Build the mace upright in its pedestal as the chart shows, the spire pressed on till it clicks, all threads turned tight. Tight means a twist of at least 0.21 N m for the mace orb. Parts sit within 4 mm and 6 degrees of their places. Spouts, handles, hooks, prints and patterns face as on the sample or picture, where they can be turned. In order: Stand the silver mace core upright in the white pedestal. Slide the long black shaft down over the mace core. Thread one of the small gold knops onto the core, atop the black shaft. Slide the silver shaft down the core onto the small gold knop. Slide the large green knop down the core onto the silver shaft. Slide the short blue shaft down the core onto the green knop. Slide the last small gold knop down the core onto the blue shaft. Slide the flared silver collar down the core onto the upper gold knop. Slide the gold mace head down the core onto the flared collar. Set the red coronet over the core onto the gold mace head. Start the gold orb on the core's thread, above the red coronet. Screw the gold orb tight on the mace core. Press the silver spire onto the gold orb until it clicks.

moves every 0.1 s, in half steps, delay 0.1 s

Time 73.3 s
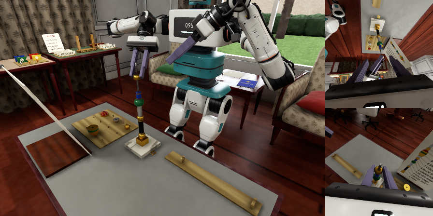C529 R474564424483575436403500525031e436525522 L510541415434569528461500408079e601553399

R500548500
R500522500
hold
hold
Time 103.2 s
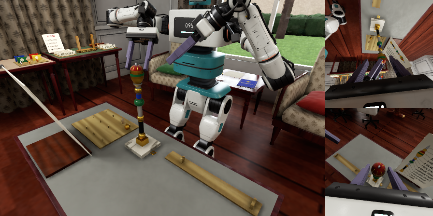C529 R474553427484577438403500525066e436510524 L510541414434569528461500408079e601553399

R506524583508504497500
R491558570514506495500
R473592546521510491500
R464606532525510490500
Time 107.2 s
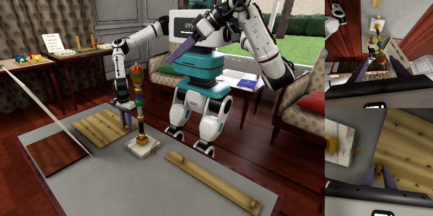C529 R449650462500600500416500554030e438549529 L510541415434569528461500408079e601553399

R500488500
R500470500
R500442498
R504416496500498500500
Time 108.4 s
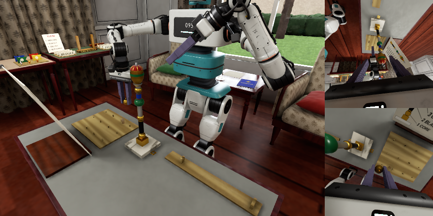C529 R454604455500600500411500545029e434528527 L510541415434569528461500408079e602553399

R516396475500490500500e510450475
R516396475500490500500e512450475
R518394477500490500500e516450471
R518396477500490500500e520450467
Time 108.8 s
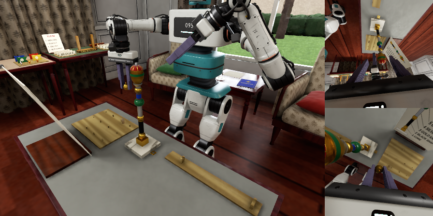C529 R457584451500600500408500539029e436517522 L510541415434569528461500408079e602553399

R518396475502490500500e524450470
R516396475500490500500e526448470
R518398473500490500500e532448466
R524402466500490500500e541450459
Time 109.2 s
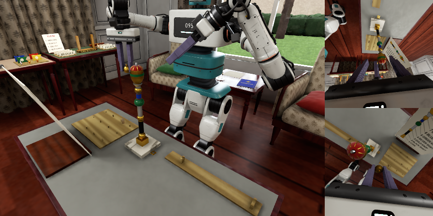C529 R461558445500600500405500531029e441506515 L510541415434569528461500408079e601553399

R536426450500492500500e552460445
R549460433500494500500e563474434
R549490431e563486434
R538504445
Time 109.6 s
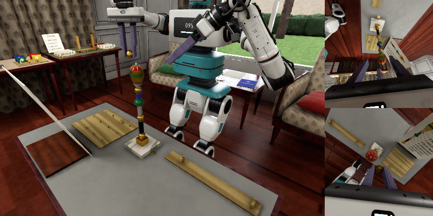C529 R469542435500600501403500525029e452497504 L510541415434570528461500408079e601553399

R520508465
R507506486
hold
R500500500
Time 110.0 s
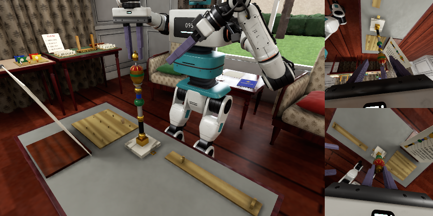C529 R474543426500600501403500525029e459497497 L510541415434569528461500408079e601553399

hold
hold
hold
R500506500
R500510500
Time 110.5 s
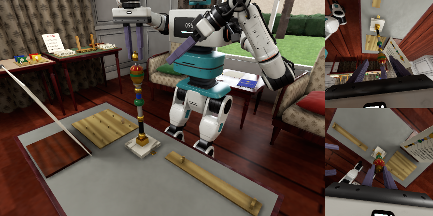C529 R474543426500600500403500525029e459497497 L510541415434569528461500408079e601553399

R500514500
R500512500
R500512500
R500510500500508500500
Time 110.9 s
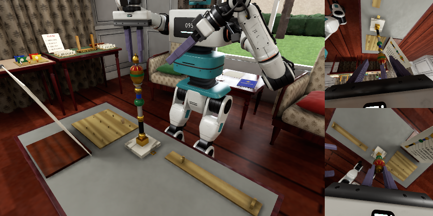C529 R474545426500600500403500525029e458498497 L510541415434569528461500408079e601553399

R500506500500544500500
R500502498500584500500
R500502498500604500500e500494506
R500502500500608500500
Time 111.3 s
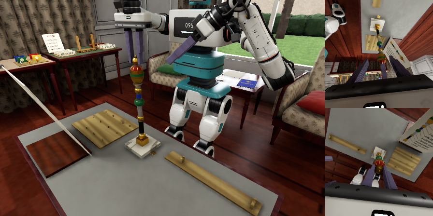C529 R474547426500600500416500555029e458499497 L510541415434569528461500408079e601553399

R500502500500608500500
R500502500500606500500e500490504
R500502500500606500500
R500502500500608500500
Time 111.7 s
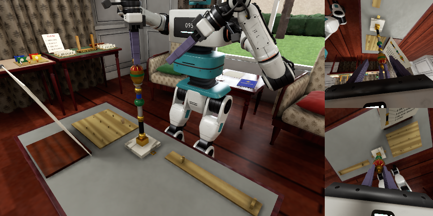C529 R474547426500600500481500598029e458497497 L510541415434569528461500408079e601553399

R500502500500608500500e502490502
R500502500500608500500
R500502500500608500500
R500502500502608500500e504490500
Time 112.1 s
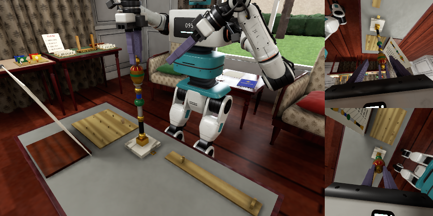C529 R475547426500600500558500582029e459495498 L510541415434569528461500408079e601553399

R498502500502608500500
R500502500502608500500
R500502500502608500500e506488502
R500502500502606500500
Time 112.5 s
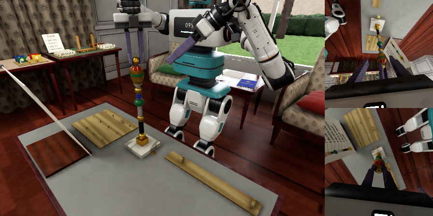C529 R474547426500600500599500514029e459493498 L510541415434569528461500408079e601553399

R500502500502606500500
R500502500502608500500e506488502
R500502500500608500500
R500502500500608500500
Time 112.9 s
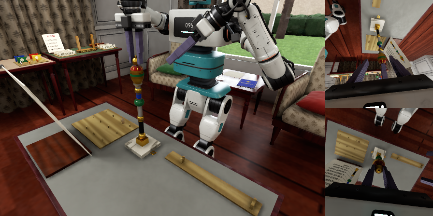C529 R474547426500600500579500439029e460491499 L510541415434569528461500408079e602553399

R500502500502608500500e508488503
R500502500502608500500
R500502500502608500500
R500502500500606500500e508486503
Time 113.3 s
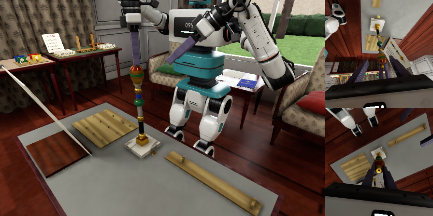C529 R475547426500600500510500401029e461488500 L510541415434569528461500408079e602553399

R500502500500606500500
R500502500502608500500
R500502500500608498500e510486499
R500502500500600498500
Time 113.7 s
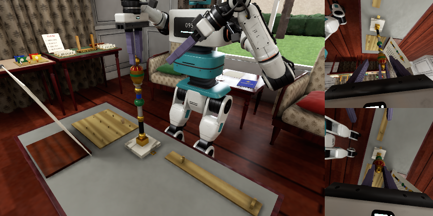C529 R474547426500600500436500424029e463485500 L510541415434569528461500408079e602553399

R502502502500562500500
R502502500500522500500
R500502500500504498500
R498502500
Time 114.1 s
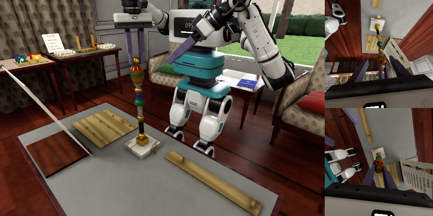C529 R475547426499600500408499462029e464483501 L510541415434569528461500408079e601553399

hold
hold
R500502500502500500511
hold
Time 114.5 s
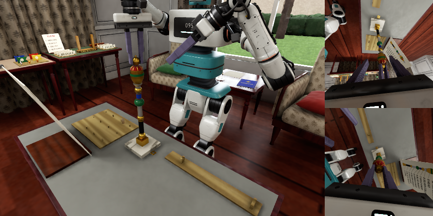C529 R474547426500600500407499463029e464483501 L510541415434569528461500408079e601553399

R500502500500498498500
hold
R500500500500492500500
R500500500500454500500
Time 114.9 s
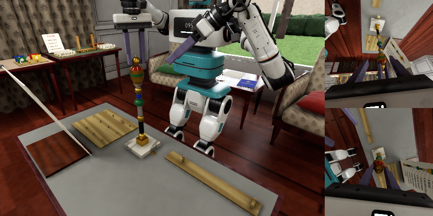C529 R474547426500600500408500462040e464483501 L510541415434569528461500408079e601553399

R500500500500412500500e494508498
R498500500500392500500
R500498500500388500500
R500500500500388500500e492514497
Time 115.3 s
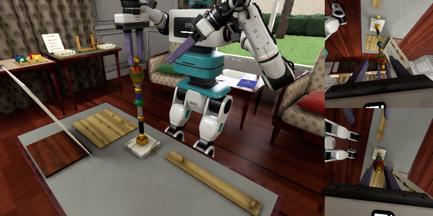C529 R474547426500600500449500414040e463485500 L510541415434569528461500408079e601553399

R500500500500390500500
R500500500500390500500
R500500500500388500500e494512498
R500500500500388500500
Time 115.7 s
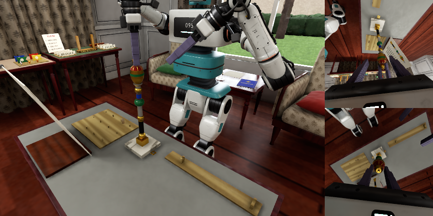C529 R474547426500600500529500404040e461489500 L510541415434569528461500408079e601553399

R500500500500388500500
R500502500500388500500e496512496
R500500500500390500500
R500500500500390500500
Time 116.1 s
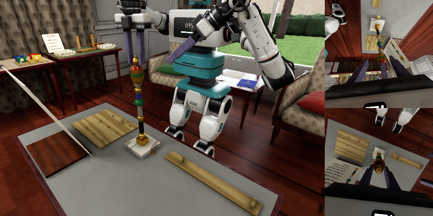C529 R474547426500600500591500458040e460491499 L510541415434569528461500408079e601553399

R498500500500388500500e498508496
R498500500500388500500
R502500500500388500500
R502502500500388500500e498508496
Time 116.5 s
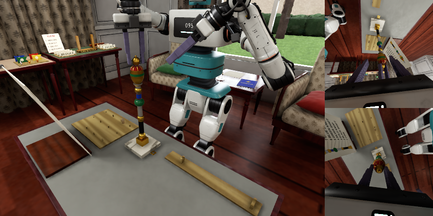C529 R474547426500600500592500539040e459494498 L510541415434569528461500408079e601553399

R500500500500388500500
R500500500500390500500
R500500500500390500500e498510500
R500500500500388500500
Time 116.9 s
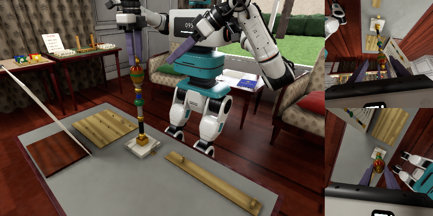C529 R475547426500600500533500594040e458496497 L510541415434569528461500408079e601553399

R500500500500388500500e500504500
R500500500500388500500
R500500500498388500500
R500500500498388498500
